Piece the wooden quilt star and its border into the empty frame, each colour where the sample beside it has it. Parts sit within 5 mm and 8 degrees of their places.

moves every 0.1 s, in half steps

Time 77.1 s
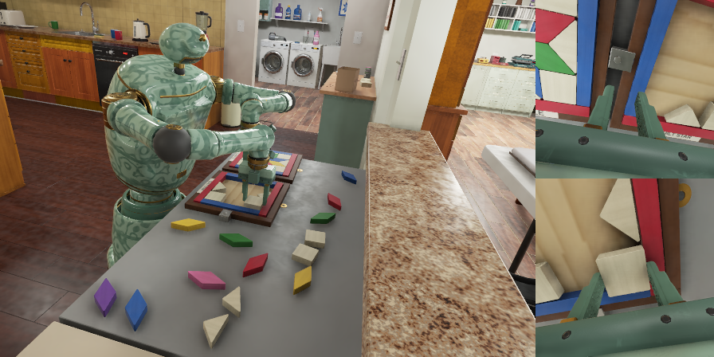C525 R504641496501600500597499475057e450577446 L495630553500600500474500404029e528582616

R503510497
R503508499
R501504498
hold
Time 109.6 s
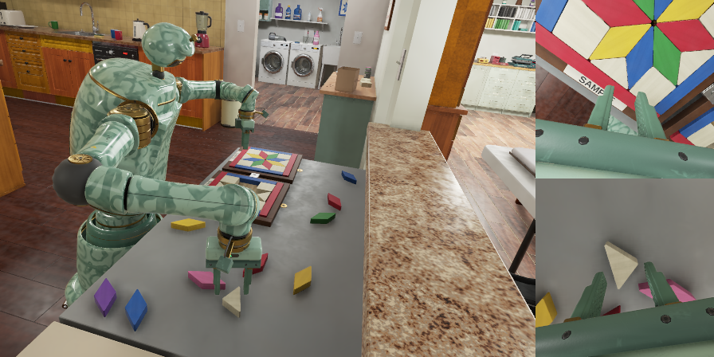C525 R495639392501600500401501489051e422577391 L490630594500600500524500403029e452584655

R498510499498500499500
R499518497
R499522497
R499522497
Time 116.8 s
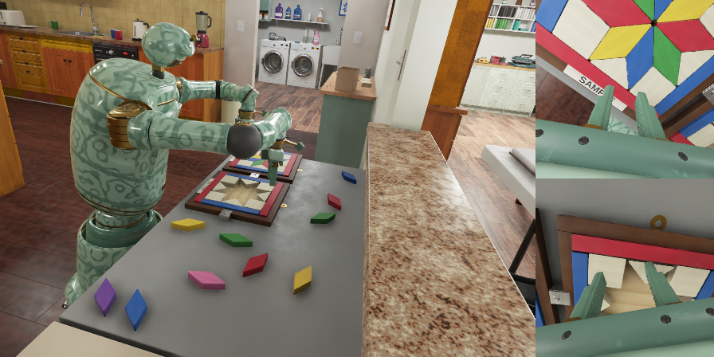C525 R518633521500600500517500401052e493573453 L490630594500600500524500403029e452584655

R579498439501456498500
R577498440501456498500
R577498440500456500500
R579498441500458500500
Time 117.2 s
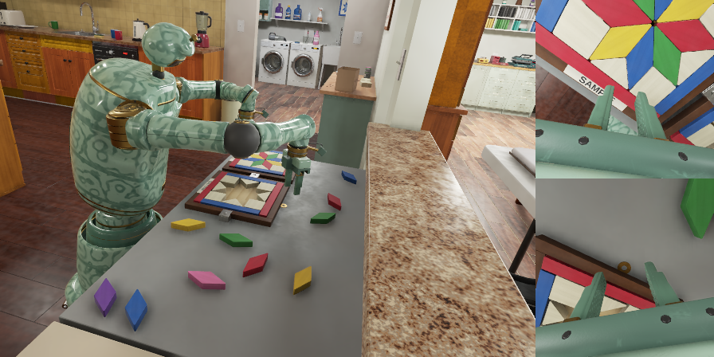C525 R536633507500600500548500413052e492571450 L490630594500600500524500403029e452584655

R579500441501458498500
R576502442501460498500
R571508444499466497500
R560514454499474497500
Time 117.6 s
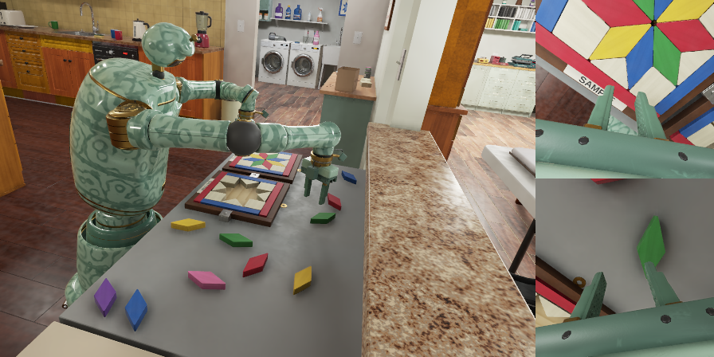C525 R553634494500600500572500430052e493571454 L490630594500600500524500403029e452584655

R543520467499484497500
R526522481499492497500
R512516492
R503508499
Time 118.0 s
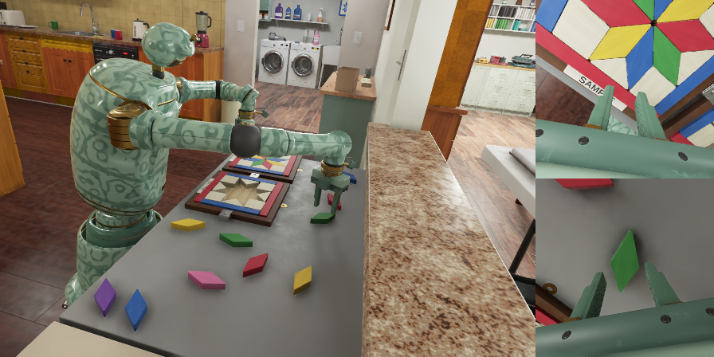C525 R560638489501600500577499436052e494575459 L490630594500600500524500403029e452584655

R500502500500500500500
hold
hold
R498500499
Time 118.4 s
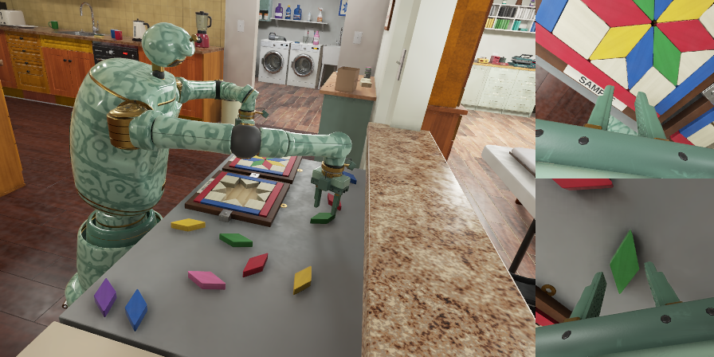C525 R560639489501600500577499436052e494575460 L490630594500600500524500403029e452584655

R498510499
R497522501
R499526502
R500524500
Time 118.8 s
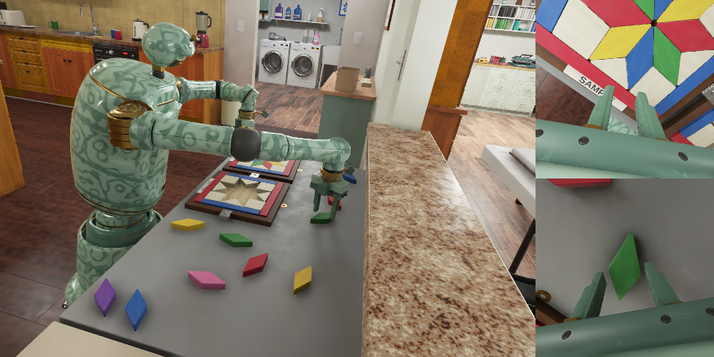C525 R560644489500600500577499436052e494578460 L490630594500600500524500403029e452584655

R498516499
R497506501500500500460
R499502502500500500460
R500500500500500500460
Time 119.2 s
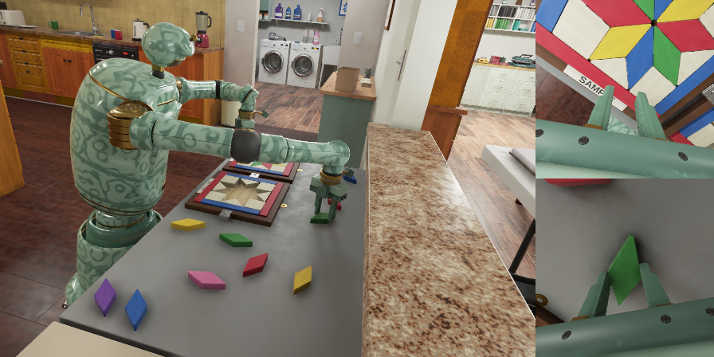C525 R560645489500600500577500436039e494579461 L490630594500600500524500403029e452584655

R498500499500500500490
R498498499501500498490
R498490499501500498490
R500478500500500500500
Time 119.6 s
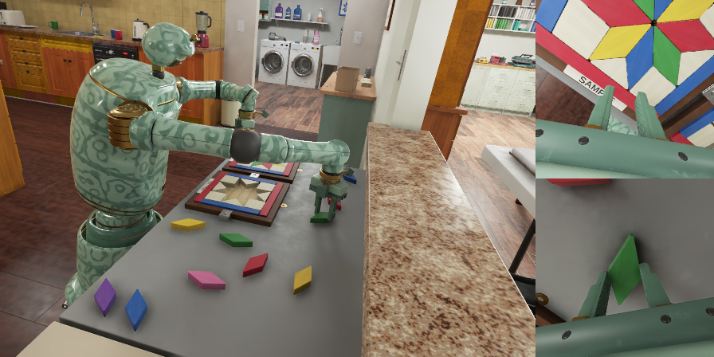C525 R560644489501600500577499436039e494579460 L490630594500600500524500403029e452584655

R499452502
R494432504500498500500
R480438511499496502500
R464456521499492502500
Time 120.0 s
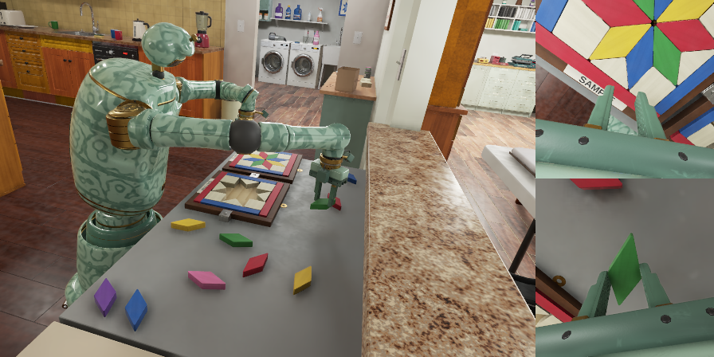C525 R557632491500600499579499438039e493571458 L490630594500600500524500403029e452584655

R440478537498486504500
R418492551498482504500
R406496559498480505500
R397498564498478505500
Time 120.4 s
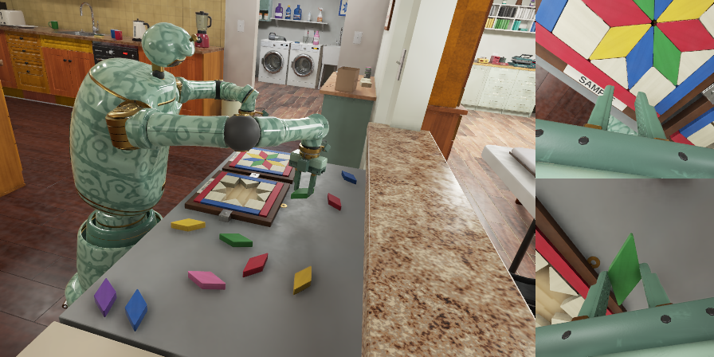C525 R539630502498600497586500450039e492567450 L490630594500600500524500403029e452584655

R394498567498476505500
R395498565498476505500
R394500567498476505500
R397502566498478505500
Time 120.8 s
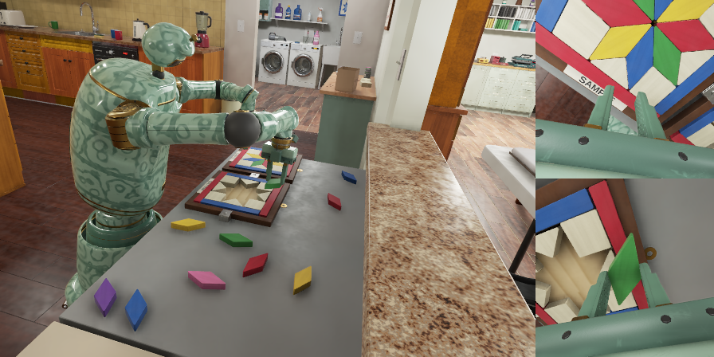C525 R517630517497600495594501466039e492565451 L490630594500600500524500403029e452584655

R403508562498482505500
R412516555498486504500
R437524540499492502500
R460526526499496502500
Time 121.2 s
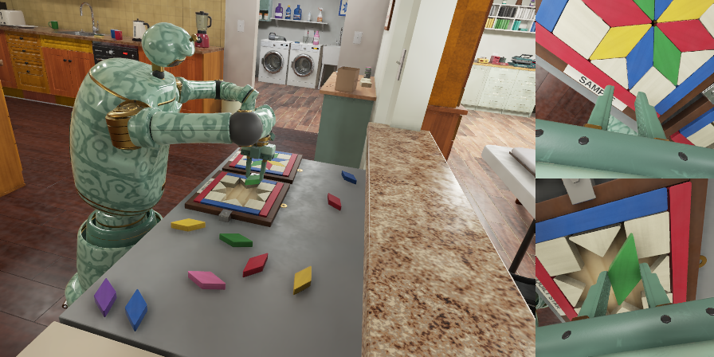C525 R500634527495600493597503475039e493567459 L490630594500600500524500403029e452584655

R481520513
R491512505
R497504501
hold
hold
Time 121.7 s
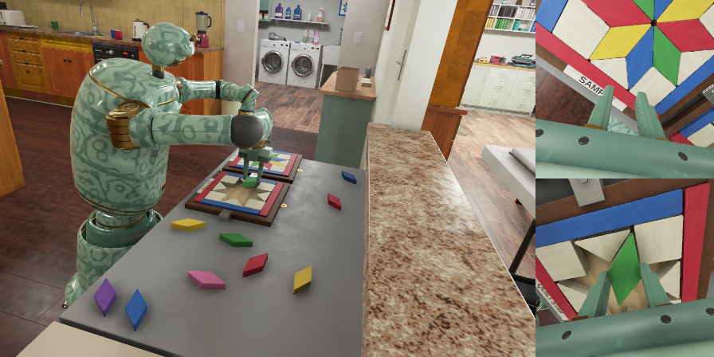C525 R498637528495600493597503475039e494569461 L490630594500600500524500403029e452584655

hold
R499500497
R499504497
R499506497
R500506500
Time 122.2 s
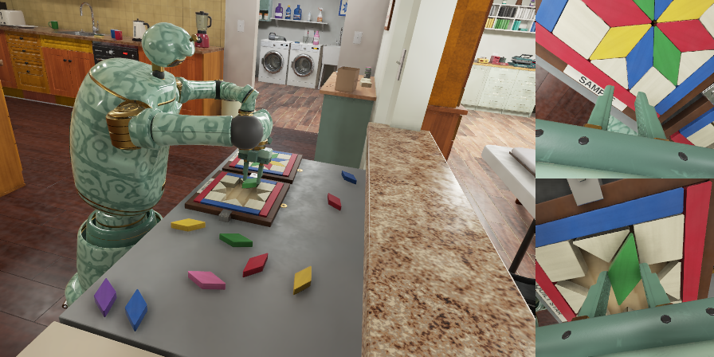C525 R498638528495600493597503475039e494569460 L490630594500600500524500403029e452584655

R501506503
R504504506
R505502509501500498500
R502504505503500497500
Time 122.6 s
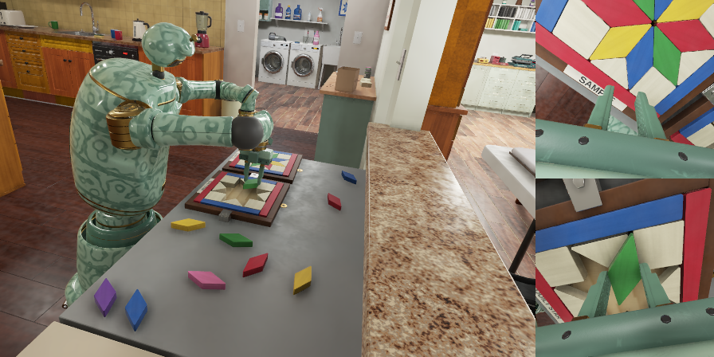C525 R499639529495600493597503475039e494570462 L490630594500600500524500403029e452584655

R500508500506500496500
R499510497507500494500
R496508498507500494500
R498508499507500494500
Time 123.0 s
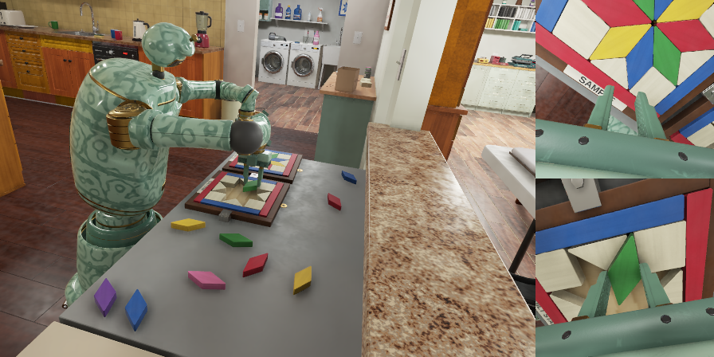C525 R499641529499600498597501475039e494572459 L490630594500600500524500403029e452584655

R498508499506500496500
hold
R498500499
hold
hold
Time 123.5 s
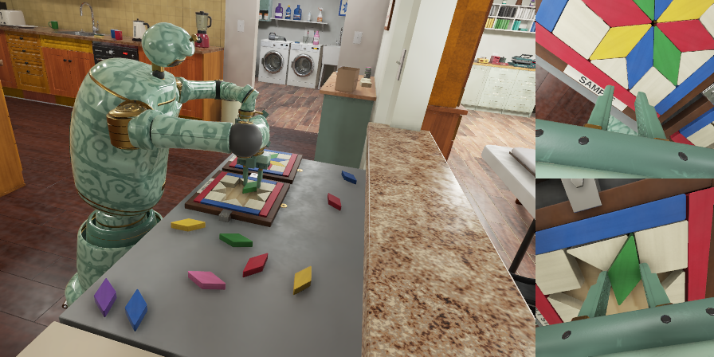C525 R499642529500600501597500475039e493574457 L490630594500600500524500403029e452584655

R500500500500500500510
R500498500500500500506
hold
hold
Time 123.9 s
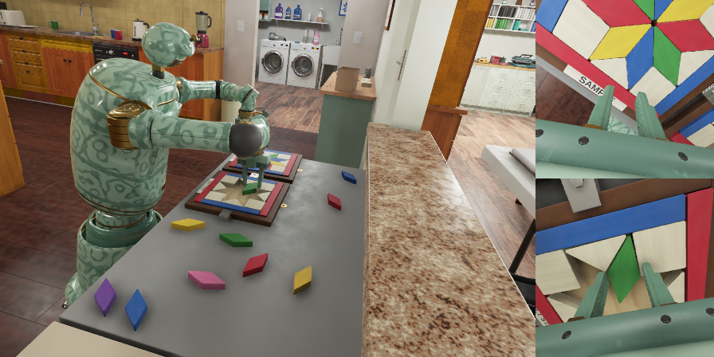C525 R499642529500600501597500475045e493573457 L490630594500600500524500403029e452584655

R498498499
R498490499
R500478496
R506460481500504500500
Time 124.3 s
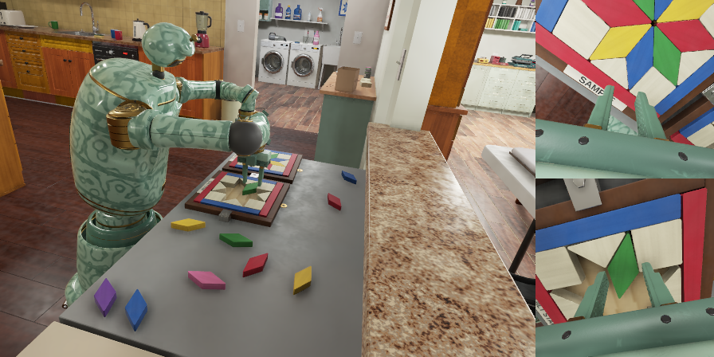C525 R499639528500600501597500475045e493572456 L490630594500600500524500403029e452584655

R511450461500508500500
R521460433500512500500
R530476406500516500507
R535490386500518500500
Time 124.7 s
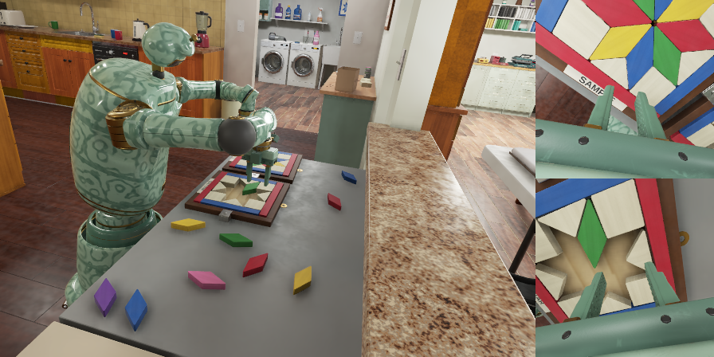C525 R504632514500600501594500466052e489567443 L490630594500600500524500403029e452584655

R539496377498520499500
R540498375498522499500
R540500374500522500500
R541500372499522502500
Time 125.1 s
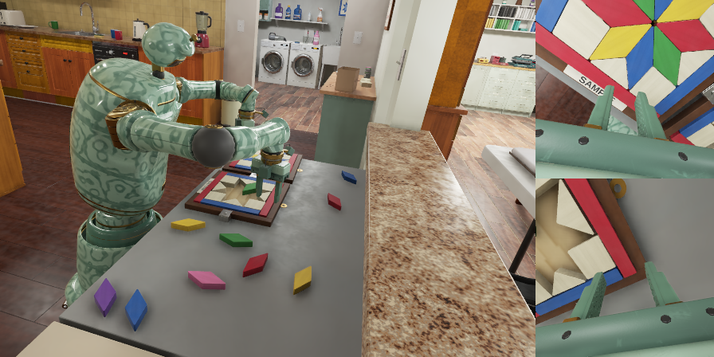C525 R514632484501600501587500450052e478567423 L490630594500600500524500403029e452584655

R540500374497520501500
R540500374498520499500
R538500375498522499500
R540500375498522499500
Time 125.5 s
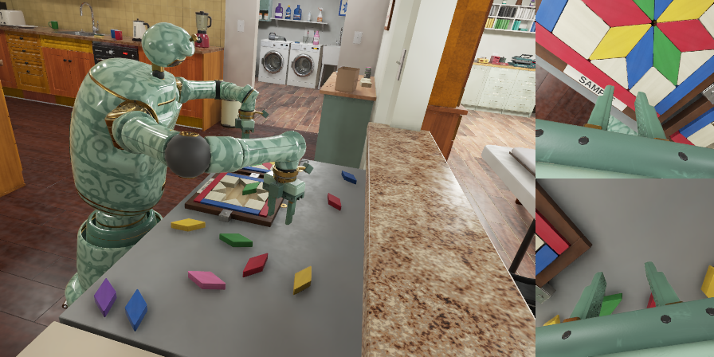C525 R523632456500600501577500437052e467568411 L490630594500600500524500403029e452584655

R541500376498522499500
R540500374498522499500
R540502375498520499500
R538510383498516499500
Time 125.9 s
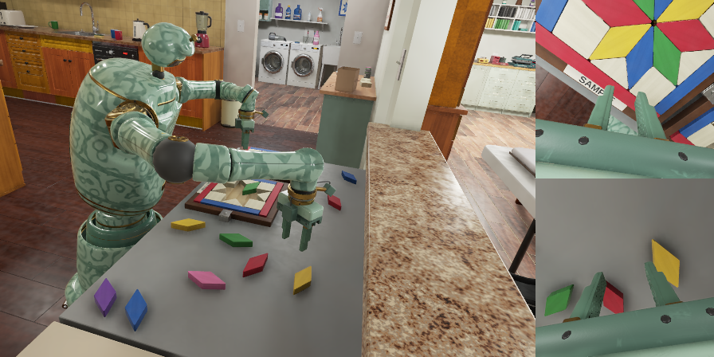C525 R532632428500600500566500425052e462569406 L490630594500600500524500403029e452584655

R533518401498512499500
R525526428
R517528457496504498500
R507520479
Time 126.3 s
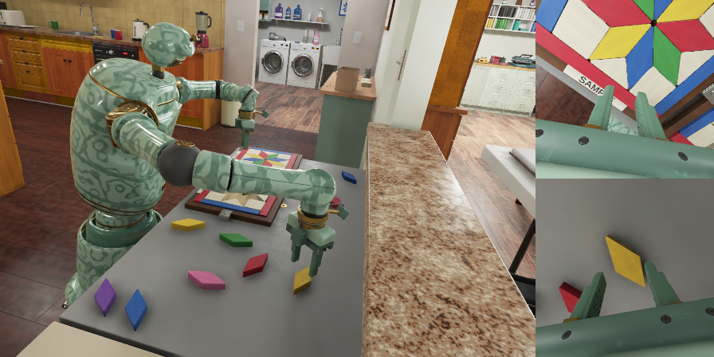C525 R537638414500600500562500422052e464572408 L490630594500600500524500403029e452584655

R502510495
hold
hold
hold
R500500500
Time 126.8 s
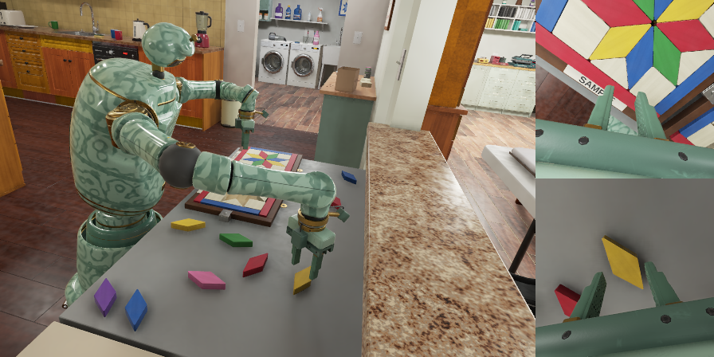C525 R537639414500600499562499422052e465573408 L490630594500600500524500403029e452584655

R500510500
R500522500
R500526500
R499524502
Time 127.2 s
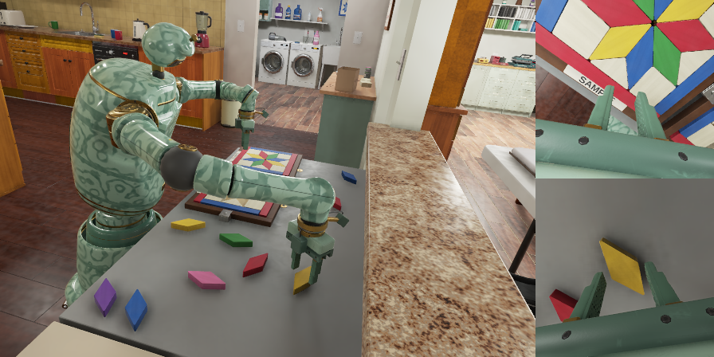C525 R537643414500600499562499422052e465575408 L490630594500600500524500403029e452584655

R499516502
R498508499501500498460
R498502499501500498460
R498500499500500500460
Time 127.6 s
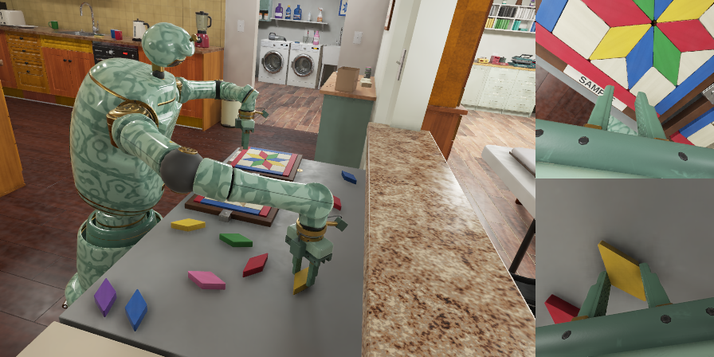C525 R537645414501600500563499422039e465576408 L490630594500600500524500403029e452584655

hold
R500498500
R500490500
R498478499
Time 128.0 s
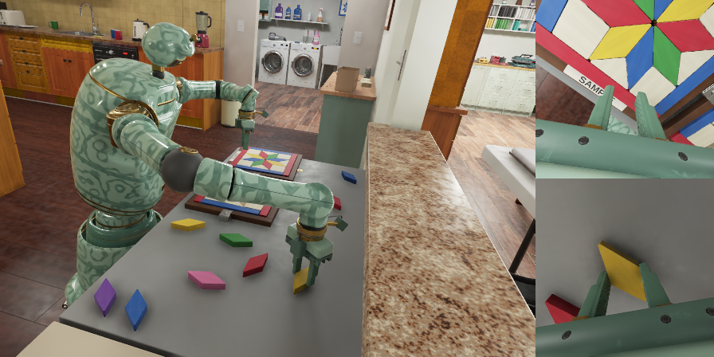C525 R537645414501600499563499422039e465575408 L490630594500600500524500403029e452584655

R497454501500498500500
R497434507502496501500
R492434523502490501500
R485448539502482501500
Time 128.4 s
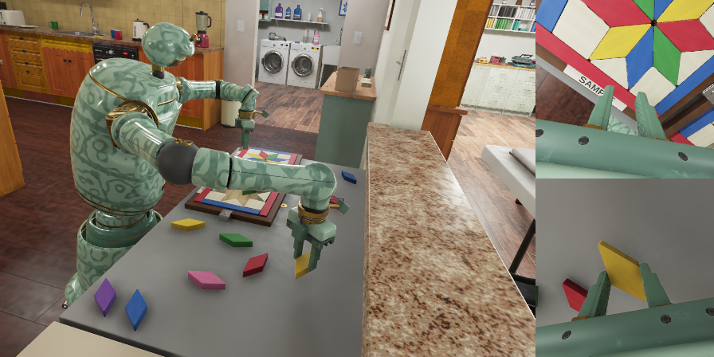C525 R536633416501600500566499425039e464570407 L490630594500600500524500403029e452584655

R473472567503470499500
R464490591503460499500
R460496605503452499500e496490498
R458498615504448500500
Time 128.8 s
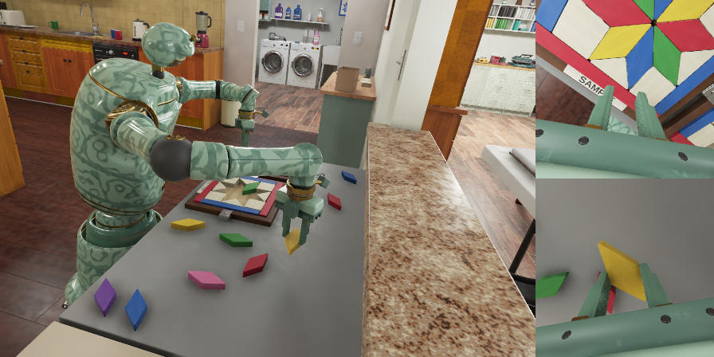C525 R529629435502600501585499447039e461568406 L490630594500600500524500403029e452584655

R454500620505446502500
R454500620505446502500
R455500618506446501500
R454498620506444501500
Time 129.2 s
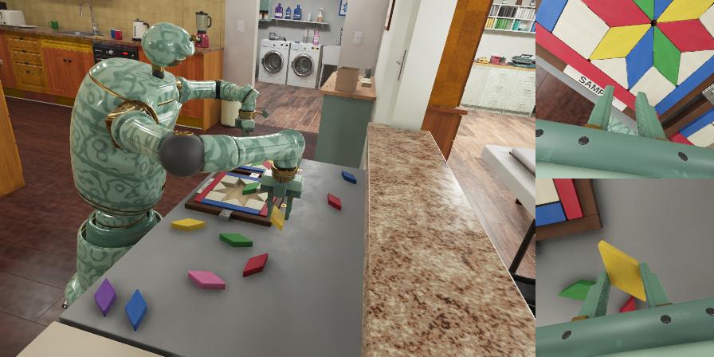C525 R519629461500600504599501485039e466567409 L490630594500600500524500403029e452584655

R455498618504446502500
R454500620503446503500
R454500620505448504500e552490560
R455502618505450502500e553492569
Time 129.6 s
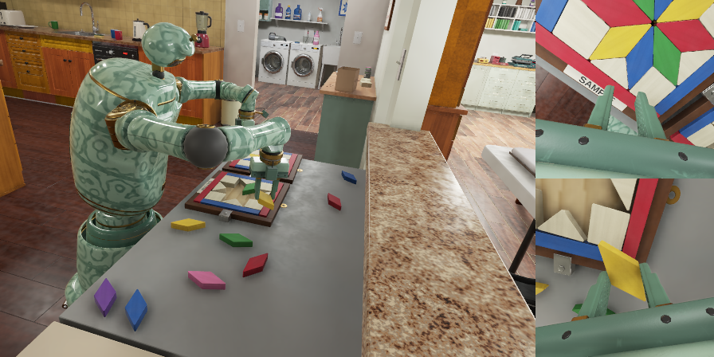C525 R509629487496600505596503526039e476565420 L490630594500600500524500403029e452584655

R457510608504458502500
R462520597504466502500
R471528570502480501500
R483532545502490501500
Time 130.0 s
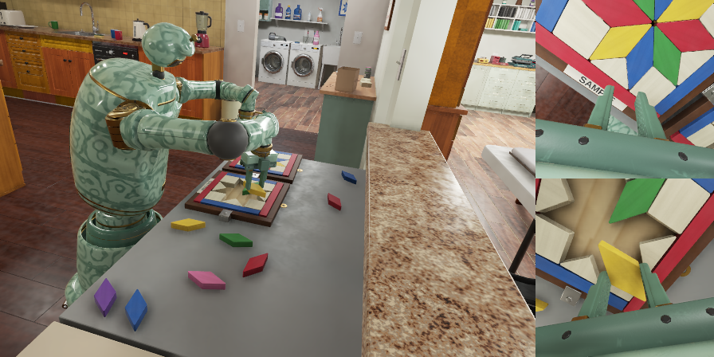C525 R502632506493600505587503549039e486567434 L490630594500600500524500403029e452584655

R492524523
R497512507
R497506501
hold
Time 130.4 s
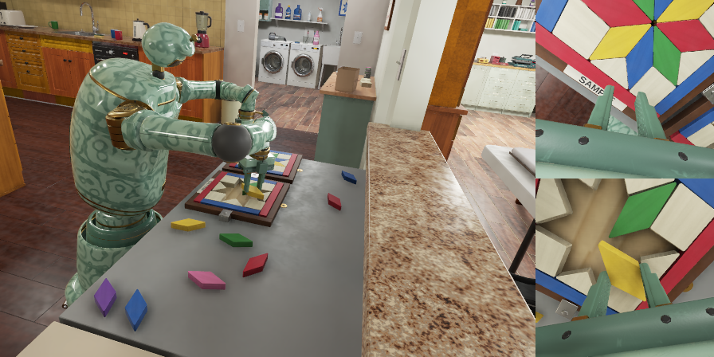C525 R500637510493600506586503551039e487569437 L490630594500600500524500403029e452584655

hold
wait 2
R499502502
R499504502
R499506502
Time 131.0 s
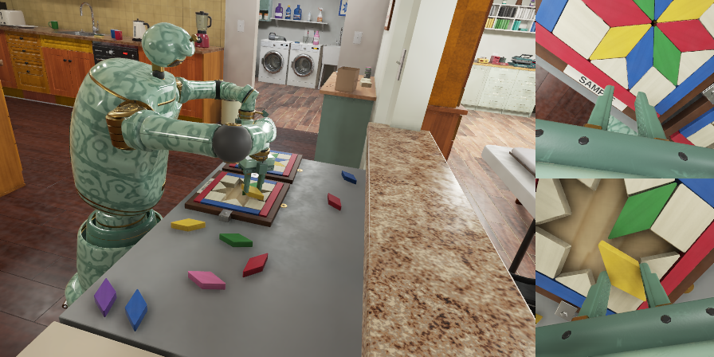C525 R500638510493600506586503551039e487569437 L490630594500600500524500403029e452584655

R501506498
R504504495
R507502494
R509500495
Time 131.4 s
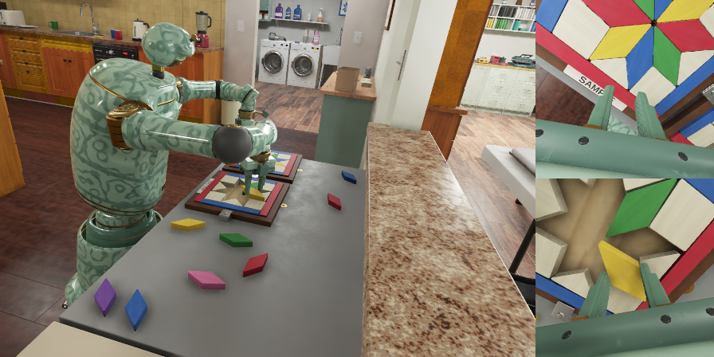C525 R501639510493600506586503551039e487570437 L490630594500600500524500403029e452584655

R506502496499500497500
R503506499496500494500
R500508500496500494500
R497508501496500494500
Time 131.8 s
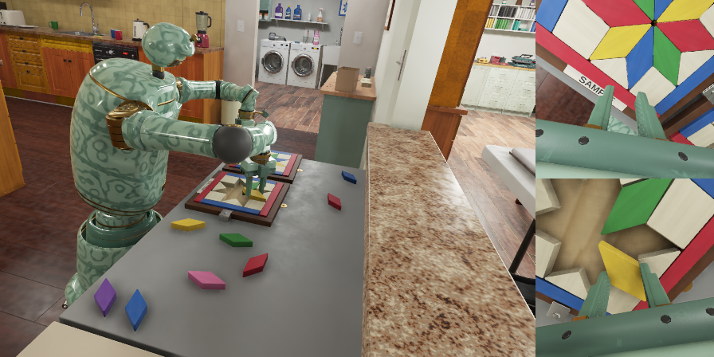C525 R502640509496600504586501551039e487570437 L490630594500600500524500403029e452584655

R497510501494500493500
R497510501494500493500
R497506501496500494500
hold
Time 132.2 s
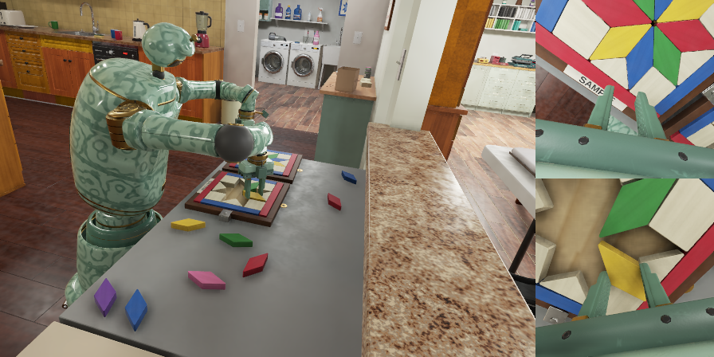C525 R502642509501600501586499551039e488570439 L490630594500600500524500403029e452584655

hold
hold
R500498500500500500510
R500498500500500500506
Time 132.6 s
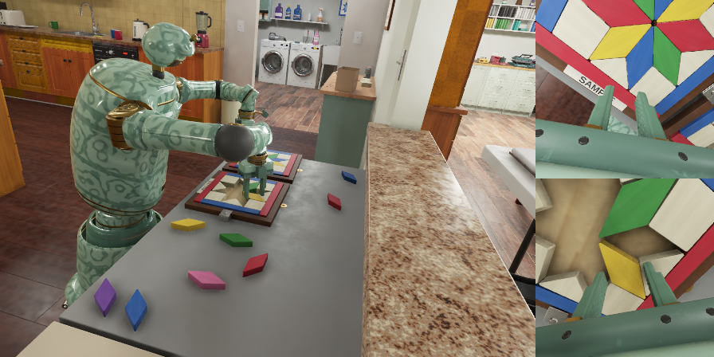C525 R502642509501600500586499551049e488570439 L490630594500600500524500403029e452584655

hold
hold
R498496499
R498488499
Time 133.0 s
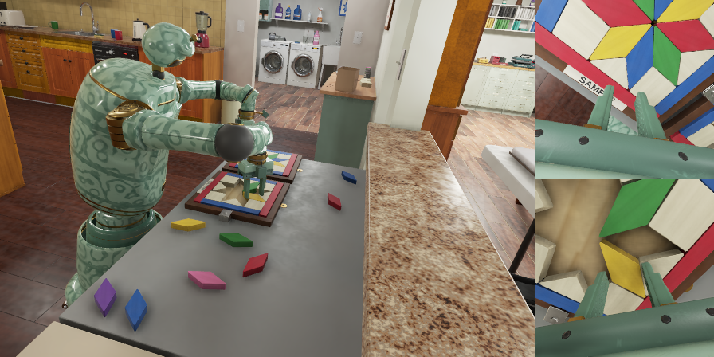C525 R502642509501600500586499551045e488570439 L490630594500600500524500403029e452584655

R500476491500502500500
R500460480500506500500
R501458457500512500500
R503470429500520500500
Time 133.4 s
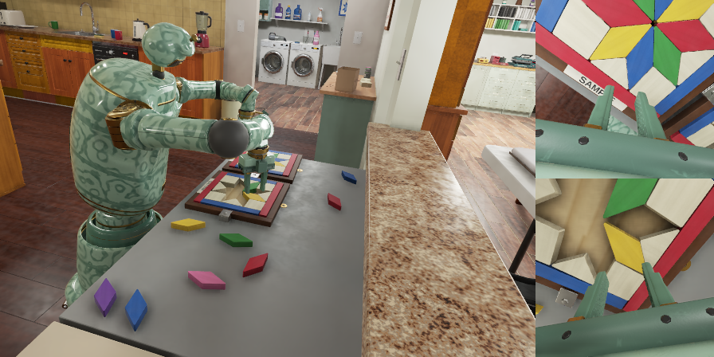C525 R502634502501600500589499545045e485566434 L490630594500600500524500403029e452584655

R505486404500528500507
R506494387500532500500
R507498379500536500500
R506500376499536502500
